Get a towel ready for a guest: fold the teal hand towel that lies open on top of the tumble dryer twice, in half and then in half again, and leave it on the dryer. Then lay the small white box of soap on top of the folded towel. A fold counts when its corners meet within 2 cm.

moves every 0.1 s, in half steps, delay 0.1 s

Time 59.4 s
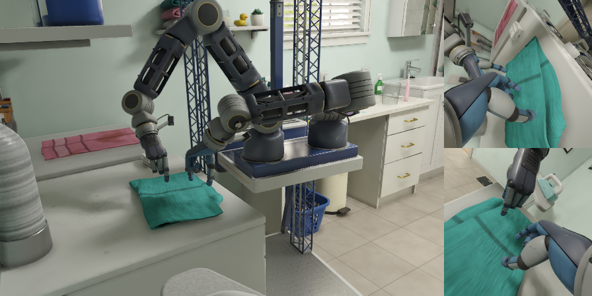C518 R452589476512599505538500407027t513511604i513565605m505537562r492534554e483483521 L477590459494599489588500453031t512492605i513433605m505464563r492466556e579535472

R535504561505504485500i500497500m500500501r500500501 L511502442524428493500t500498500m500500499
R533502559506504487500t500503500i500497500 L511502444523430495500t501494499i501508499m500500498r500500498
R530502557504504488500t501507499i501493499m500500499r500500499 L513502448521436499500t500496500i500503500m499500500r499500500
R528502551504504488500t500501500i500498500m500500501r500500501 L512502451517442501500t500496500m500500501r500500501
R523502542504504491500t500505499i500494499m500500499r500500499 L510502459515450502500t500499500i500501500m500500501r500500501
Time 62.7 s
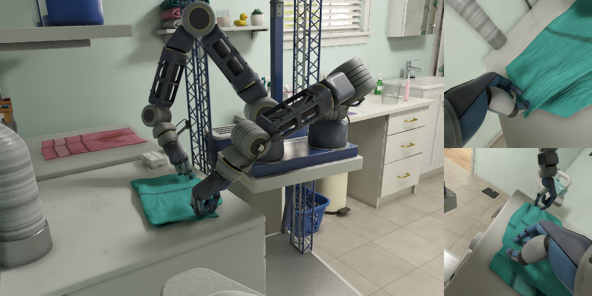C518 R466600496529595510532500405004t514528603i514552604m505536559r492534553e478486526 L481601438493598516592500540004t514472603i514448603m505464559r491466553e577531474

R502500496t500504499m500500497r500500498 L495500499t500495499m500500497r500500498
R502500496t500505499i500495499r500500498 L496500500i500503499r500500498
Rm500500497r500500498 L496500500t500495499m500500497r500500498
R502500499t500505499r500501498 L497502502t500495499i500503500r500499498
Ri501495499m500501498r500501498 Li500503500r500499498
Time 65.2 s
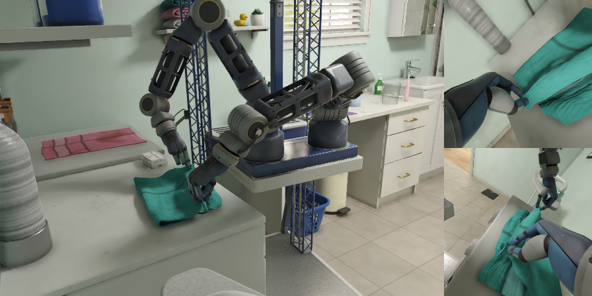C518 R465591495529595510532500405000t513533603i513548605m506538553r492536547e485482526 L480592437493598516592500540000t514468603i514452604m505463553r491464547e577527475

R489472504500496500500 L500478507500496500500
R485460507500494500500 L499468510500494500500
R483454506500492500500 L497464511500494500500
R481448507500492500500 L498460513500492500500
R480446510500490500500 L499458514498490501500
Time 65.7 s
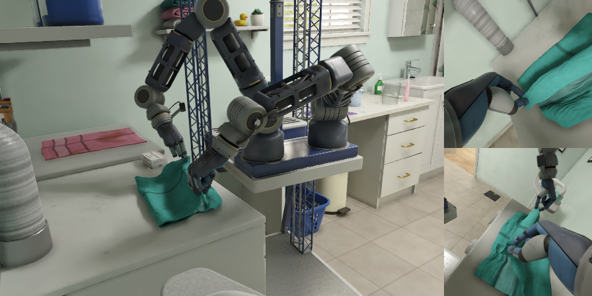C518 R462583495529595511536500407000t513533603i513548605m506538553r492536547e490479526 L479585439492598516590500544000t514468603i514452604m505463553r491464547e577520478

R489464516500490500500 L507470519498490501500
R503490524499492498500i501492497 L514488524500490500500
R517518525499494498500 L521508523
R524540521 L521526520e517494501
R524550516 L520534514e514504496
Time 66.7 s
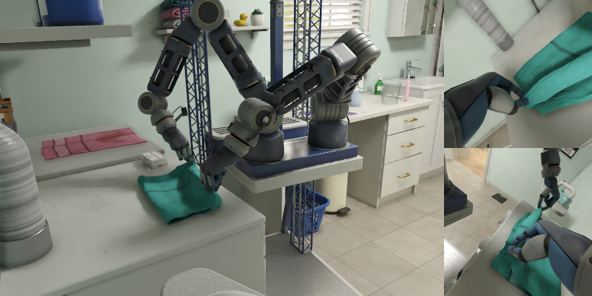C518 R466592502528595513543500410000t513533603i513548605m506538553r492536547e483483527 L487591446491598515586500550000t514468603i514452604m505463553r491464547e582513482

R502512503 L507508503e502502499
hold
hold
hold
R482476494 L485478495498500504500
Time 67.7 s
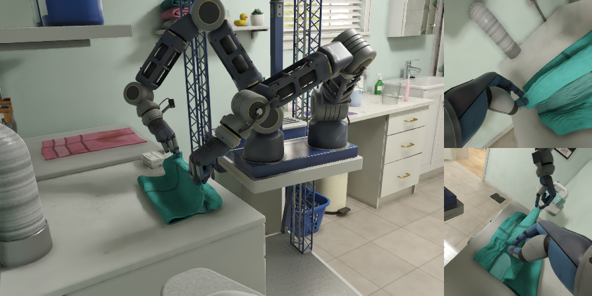C518 R453578496528595513543500410000t513533603i513548605m506538553r492536547e485482525 L476578441482598510586511550000t514467603i514452604m505463553r491464547e578513482

R431416467 L443430476492500514500
R432422469 L445438475492500514500
R433438470 L444454478490500515500
R434454472 L446472477490500515500e467528492
R444478478 L456490482492500514500e472530489
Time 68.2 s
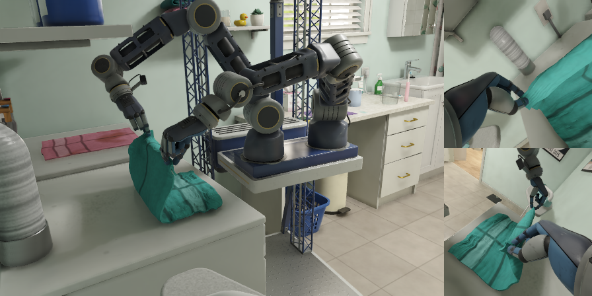C518 R435560487528595513543500410000t513533603i513548605m506538553r492536547e479485522 L461565434470595502584525549000t514467603i514451604m505463553r491464547e569518481

R460498484 L468500486495498510500e480524494
R480504494 L482500494
R493500500
L501498502498500501500
hold
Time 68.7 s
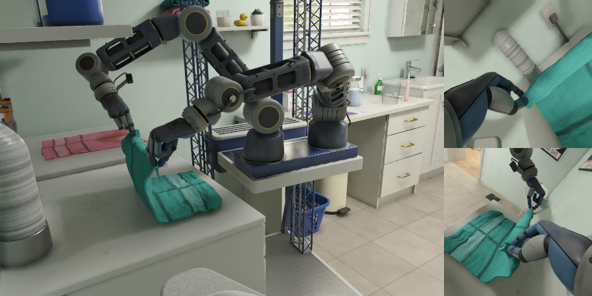C518 R429560484528595513543500410000t513533603i513548605m506538553r492536547e475489520 L456565431465594500582530548000t514467603i514451604m505463553r491464547e566521480

L502498503
hold
hold
hold
hold
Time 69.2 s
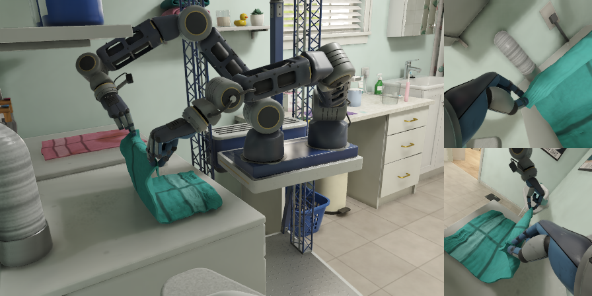C518 R429560484528595513543500410000t513533603i513548605m506538553r492536547e475489520 L456565431465594499582531548000t514467603i514451604m505463553r491464547e566521480

hold
hold
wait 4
R516480511496500509500 L516478511499500503500
R533460520493500516500 L532460518
R546444526490500522500 L547444523498500504500i500506498
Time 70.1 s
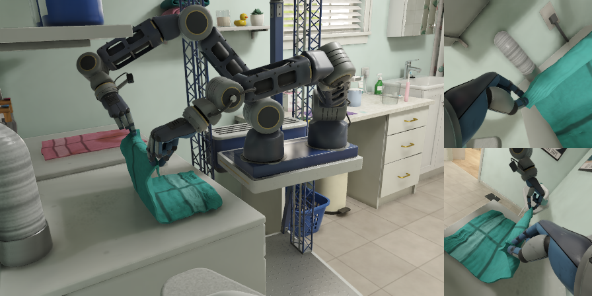C518 R431557485524596512543500410000t513533603i513548605m506538553r492536547e481484522 L458562433464593499582532548000t514467603i514451604m505463553r491464547e570517482

R550440528488500523500 L552438527498500504500
R556432531488500523500 L555428530496500505500
R559426532491500520500 L556424531496500505500
R562418533491500517500 L559420532498502504500
R560414534494500513500t501506498 L559416532498502504500
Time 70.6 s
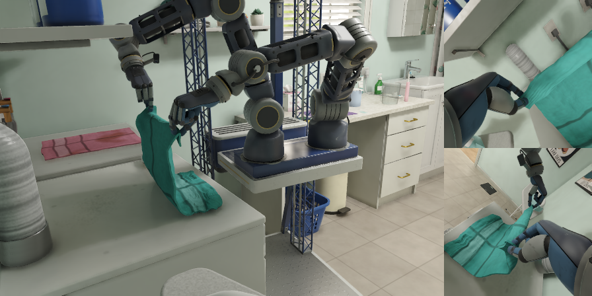C518 R445540492504600502543500410000t513533603i513548605m506538553r492536547e508473529 L472544440461592497580536547000t513467603i513451604m505463553r491464547e586503489

R560414534496500509500 L562414533498500504500
R560414534497500507500 L560414534498500504500
R560418534498500504500 L559418532499500503500
R560422534498500504500 L559424532499500503500e558480530
R560432534 L559434532
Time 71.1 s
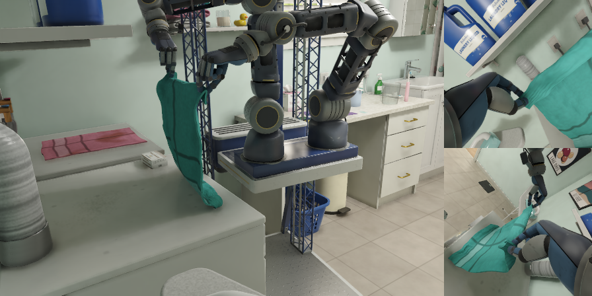C518 R461517500497600498543500410000t513533603i513548605m506538553r492536547e530471533 L488522448458590495579540547000t513467603i513451604m505463553r491464547e603494499

R560442534 L561444531
R555454532500500500500e550506517 L555454530
R549464527e544506522 L549462527
R538474521e532506523 L538474521
R526482517 L528482516
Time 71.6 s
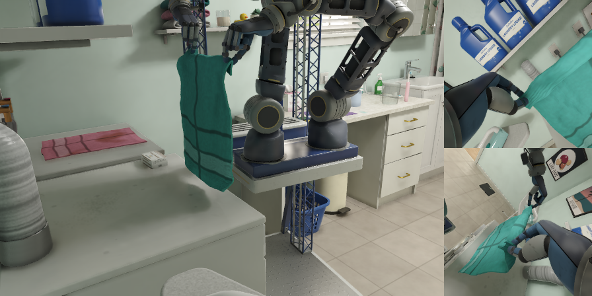C518 R476504508495600498543500410000t513533603i513548605m506538553r492536547e543473537 L503510455457590495579540546000t513467603i513451604m505463553r491464547e615491507

R513490511 L513490511
L503494505
hold
L500498500498500501500
hold
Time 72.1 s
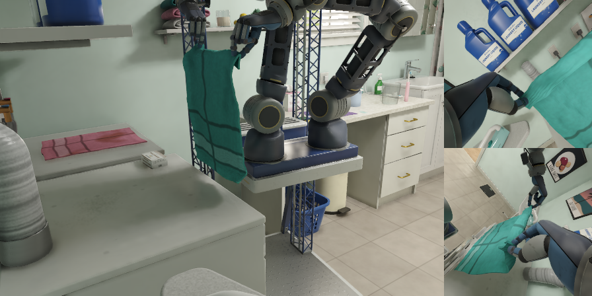C518 R478503509496600498543500410000t513533603i513548605m506538553r492536547e544473538 L505508457457590495579540546000t513467603i513451604m505463553r491464547e617491508

hold
hold
hold
hold
R498500504
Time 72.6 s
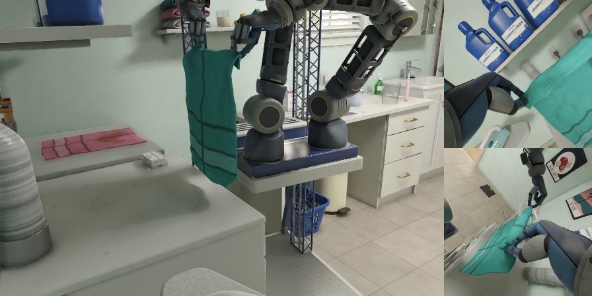C518 R478503509496600498543500410000t513533603i513548605m506538553r492536547e544473538 L505508456457590494579541546000t513467603i513451604m505463553r491464547e617491508

hold
hold
hold
hold
hold
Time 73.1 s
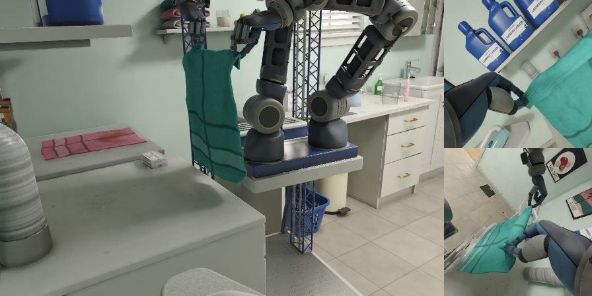C518 R478503509496600498543500410000t513533603i513548605m506538553r492536547e544473538 L505508456457590494579541546000t513467603i513451604m505463553r491464547e617491508

hold
hold
hold
hold
hold
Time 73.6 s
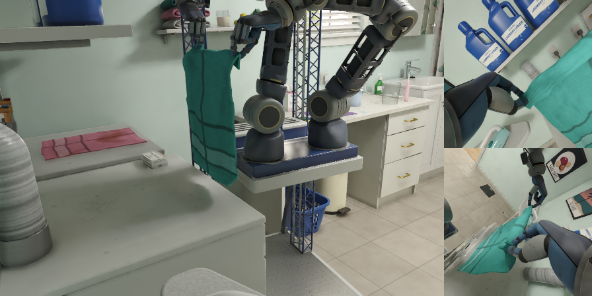C518 R478503509496600498543500410000t513533603i513548605m506538553r492536547e544473538 L505508456457590494579541546000t513467603i513451604m505463553r491464547e617491508

hold
hold
hold
hold
hold
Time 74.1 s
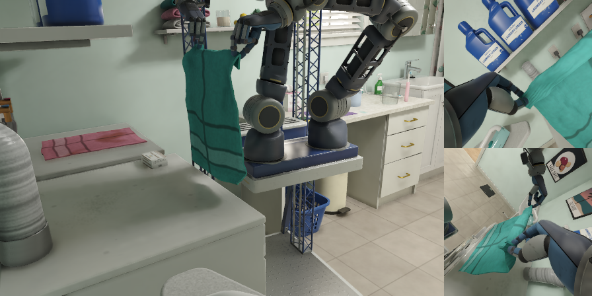C518 R478503509496600498543500410000t513533603i513548605m506538553r492536547e544473538 L505508456457590494579541546000t513467603i513451604m505463553r491464547e617491508

hold
hold
hold
hold
hold
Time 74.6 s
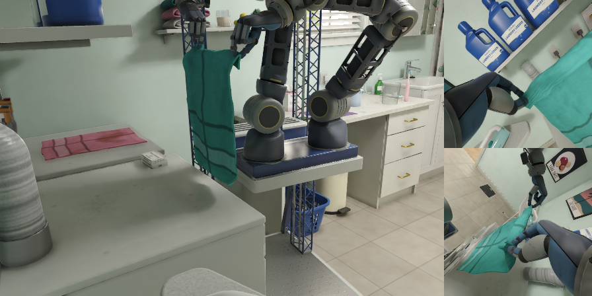C518 R478503509496600498543500410000t513533603i513548605m506538553r492536547e544473538 L505508456457590494579541546000t513467603i513451604m505463553r491464547e617491508

hold
hold
hold
hold
hold
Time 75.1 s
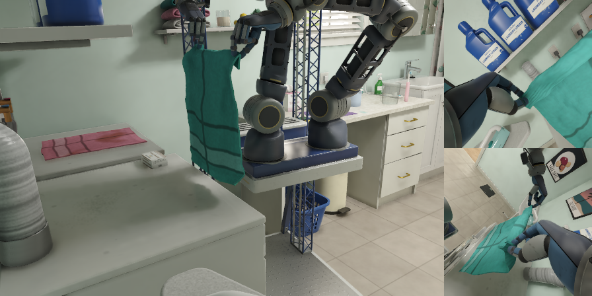C518 R478503509496600498543500410000t513533603i513548605m506538553r492536547e544473538 L505508456457590494579541546000t513467603i513451604m505463553r491464547e617491508

hold
hold
hold
hold
hold
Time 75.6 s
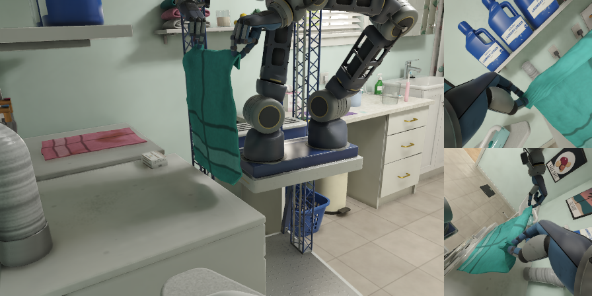C518 R478503509496600498543500410000t513533603i513548605m506538553r492536547e544473538 L505508456457590494579541546000t513467603i513451604m505463553r491464547e617491508

hold
hold
hold
hold
hold
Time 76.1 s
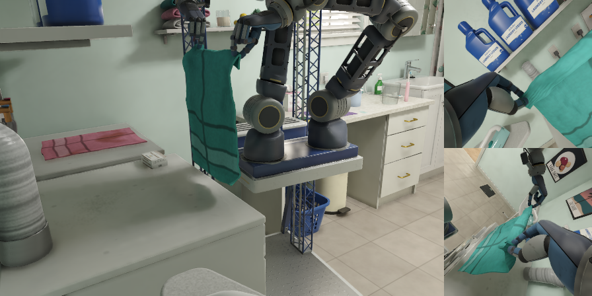C518 R478503509496600498543500410000t513533603i513548605m506538553r492536547e544473538 L505508456457590494579541546000t513467603i513451604m505463553r491464547e617491508

hold
hold
hold
hold
hold
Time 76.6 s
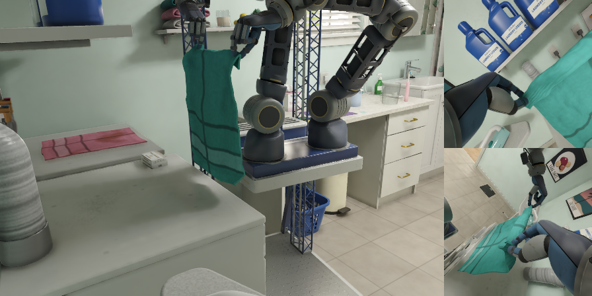C518 R478503509496600498543500410000t513533603i513548605m506538553r492536547e544473538 L505508456457590494579541546000t513467603i513451604m505463553r491464547e617491508

hold
hold
hold
hold
hold
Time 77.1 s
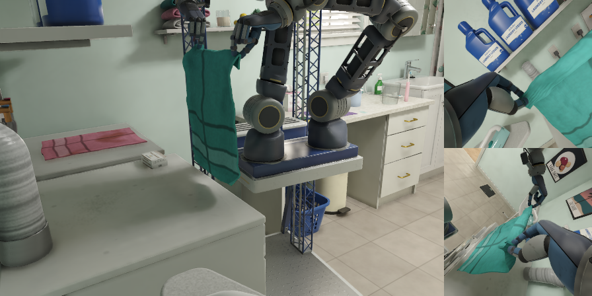C518 R478503509496600498543500410000t513533603i513548605m506538553r492536547e544473538 L505508456457590494579541546000t513467603i513451604m505463553r491464547e617491508

hold
hold
hold
hold
hold
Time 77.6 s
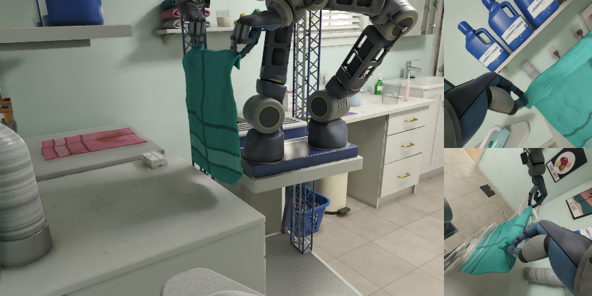C518 R478503509496600498543500410000t513533603i513548605m506538553r492536547e544473538 L505508456457590494579541546000t513467603i513451604m505463553r491464547e617491508

hold
R513500511 L512500509
R526502517 L526502517
R537502522 L538504521
R540506523 L540506523
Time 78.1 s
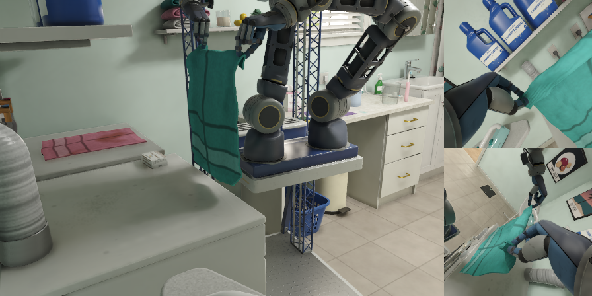C518 R483504511496600498543500410000t513533603i513548605m506538553r492536547e549474540 L510509459457590494579541546000t513467603i513451604m505463553r491464547e621491511

R536508520 L536508520
R526512517 L526510517
R516522511 L515522510
R507536508e515504498 L508536505
R502554503e512504497 L502554503
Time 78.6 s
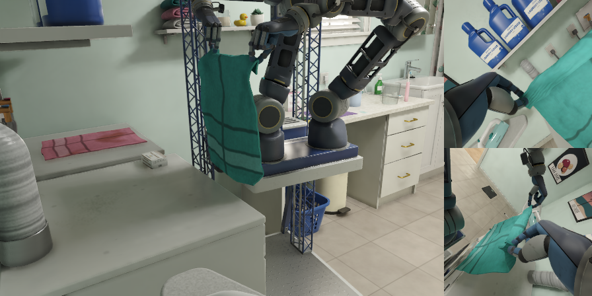C518 R489509515496600498543500410000t513533603i513548605m506538553r492536547e556476541 L516514462457590494579541546000t513467603i513451604m505463553r491464547e628492514

R500566504e512504500 L502568503
R500572504e508502502 L502574503
R500574504e505502501 L502572503
R502564503e502500499 L501562502
R498550501 L498550501
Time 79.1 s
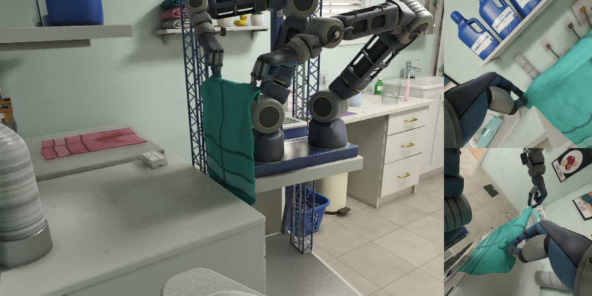C518 R490528515496600498543500410000t513533603i513548605m506538553r492536547e558477541 L517533462457590494579541546000t513467603i513451604m505463553r491464547e630494513

R484534496 L485534495
R469522488 L469522488
R453512480 L453512480
R441508472 L441508472500500500500
R435504469499500503500 L435504469
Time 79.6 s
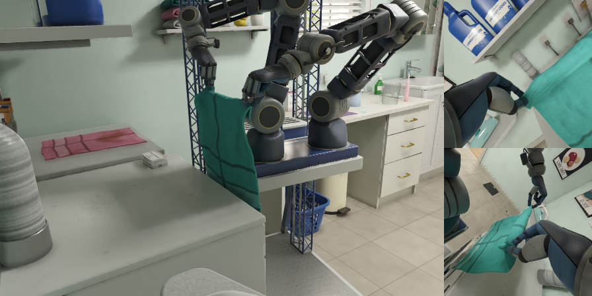C518 R481534510496600498543500410000t513533603i513548605m506538553r492536547e547473540 L508540458457590495579541546000t513467603i513451604m505463553r491464547e620493507

R433502470 L435500469
R430500470498500504500 L431498467
R425500466496500505500 L424500464
R422500463497500507500 L422500463
R422500463497500507500 L422498463
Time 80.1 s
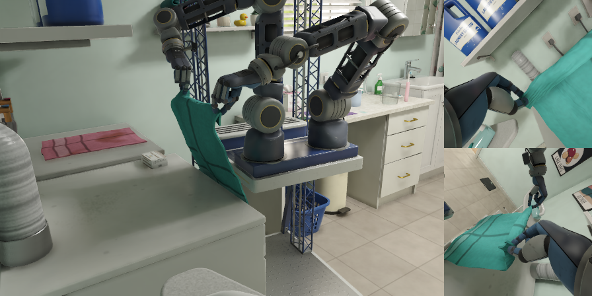C518 R461535500492600496543500410000t513533603i513548605m506538553r492536547e529471535 L488540448457590495579540546000t513467603i513451604m505463553r491464547e601496497

R423498465497500507500 L422498463
R423498465497500507500 L424498464e429536464
R429500468 L430498465
R436502471498500504500 L435502467
R439514472 L439512472
